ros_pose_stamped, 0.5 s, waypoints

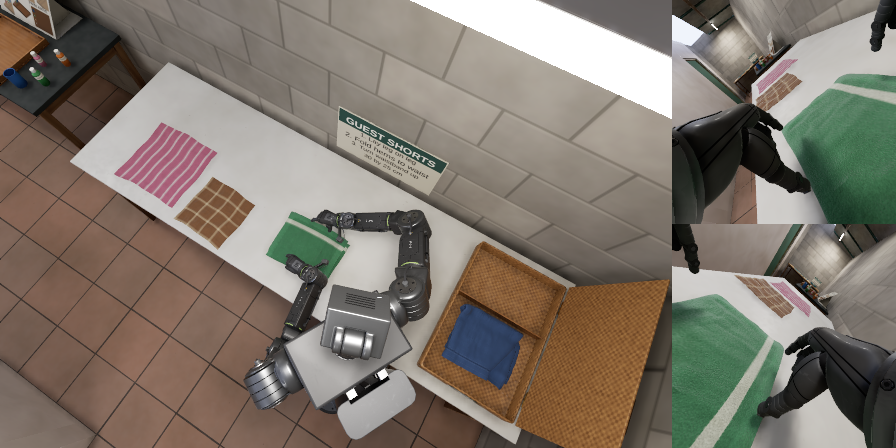R 534 -189 85, 13 18 -97, 82 53 21, 51, tips 13 -4 104, 12 83 105, 6 37 63, -8 34 55, -18 33 50. L 442 -17 87, 23 1 -97, -89 -40 -21, 52, tips 13 4 105, 12 -83 105, 6 -37 62, -8 -34 56, -18 -33 50. Base. Camera 55 57 1583, 28 -19 -94, -50 -87 3
right_pose: {position: {x: 0.5337, y: -0.1891, z: 0.0854}, orientation: {x: 0.473, y: 0.874, z: 0.111, w: 0.016}}
right_gripper: {position: 0.0513}
right_thumb: {thumb_x: 0.0129, thumb_y: -0.0043, thumb_z: 0.1042}
right_index: {index_x: 0.0122, index_y: 0.0825, index_z: 0.1051}
right_middle: {middle_x: 0.0056, middle_y: 0.0367, middle_z: 0.0626}
right_ring: {ring_x: -0.0081, ring_y: 0.0336, ring_z: 0.0553}
right_little: {little_x: -0.0180, little_y: 0.0332, little_z: 0.0496}
left_pose: {position: {x: 0.4422, y: -0.0172, z: 0.0868}, orientation: {x: -0.831, y: 0.545, z: -0.092, w: 0.068}}
left_gripper: {position: 0.0517}
left_thumb: {thumb_x: 0.0127, thumb_y: 0.0044, thumb_z: 0.1045}
left_index: {index_x: 0.0123, index_y: -0.0833, index_z: 0.1054}
left_middle: {middle_x: 0.0055, middle_y: -0.0366, middle_z: 0.0621}
left_ring: {ring_x: -0.0081, ring_y: -0.0339, ring_z: 0.0556}
left_little: {little_x: -0.0180, little_y: -0.0328, little_z: 0.0500}
base: {forward: 0.0000, left: 0.0000, turn_left: 0.000}

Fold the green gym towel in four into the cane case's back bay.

right_pose: {position: {x: 0.5432, y: -0.1839, z: 0.0162}, orientation: {x: 0.483, y: 0.875, z: 0.016, w: -0.031}}
right_thumb: {thumb_x: 0.0125, thumb_y: -0.0041, thumb_z: 0.1041}
right_middle: {middle_x: 0.0056, middle_y: 0.0368, middle_z: 0.0627}
right_ring: {ring_x: -0.0082, ring_y: 0.0340, ring_z: 0.0549}
right_little: {little_x: -0.0180, little_y: 0.0332, little_z: 0.0495}
left_pose: {position: {x: 0.4520, y: -0.0129, z: 0.0179}, orientation: {x: -0.840, y: 0.541, z: -0.032, w: -0.021}}
left_gripper: {position: 0.0516}
left_thumb: {thumb_x: 0.0127, thumb_y: 0.0042, thumb_z: 0.1045}
left_index: {index_x: 0.0124, index_y: -0.0824, index_z: 0.1054}
left_middle: {middle_x: 0.0055, middle_y: -0.0366, middle_z: 0.0622}
left_ring: {ring_x: -0.0081, ring_y: -0.0340, ring_z: 0.0555}
left_little: {little_x: -0.0175, little_y: -0.0327, little_z: 0.0497}
base: {forward: 0.0000, left: 0.0001, turn_left: 0.000}
